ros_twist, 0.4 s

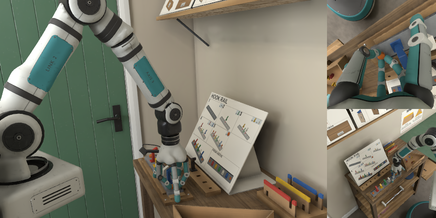R 492 -115 45, 0 0 -100, 91 -42 0, 14, tips 0 -15 146, 93 -30 144, 9 12 146, -9 12 146, -93 -30 144. Base. Camera -217 -756 548, 71 66 -24, 67 -74 -7

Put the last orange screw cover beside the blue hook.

twist: {linear: {x: 0.000, y: -0.001, z: -0.006}, angular: {x: 0.00, y: 0.00, z: 0.00}}
gripper: {position: 0.017}
thumb: {thumb_x: 0.000, thumb_y: -0.028, thumb_z: 0.015}
index: {index_x: 0.000, index_y: 0.000, index_z: 0.000}
middle: {middle_x: 0.015, middle_y: 0.022, middle_z: 0.013}
ring: {ring_x: -0.015, ring_y: 0.021, ring_z: 0.013}
little: {little_x: 0.000, little_y: 0.000, little_z: 0.000}
cmd_vel: {linear: {x: 0.000, y: 0.000}, angular: {z: 0.000}}
